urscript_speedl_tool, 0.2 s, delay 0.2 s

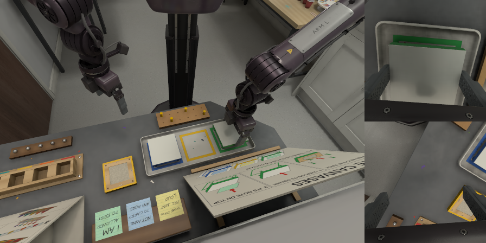R -214 445 379, 0 100 0, 78 0 -63, 110. L 197 570 349, 0 100 0, 27 0 -96, 98. Base. Camera 1415, 2 83 56, 100 -2 0

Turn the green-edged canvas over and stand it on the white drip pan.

speedl(in_tool([0.000, 0.000, 0.000, 0.00, 0.00, 0.00]), a=5) # right
rq_move(0) # right
speedl(in_tool([0.000, 0.000, 0.000, 0.00, 0.00, 0.00]), a=5) # left
rq_move(46) # left
set_base([0.000, 0.000, 0.00])
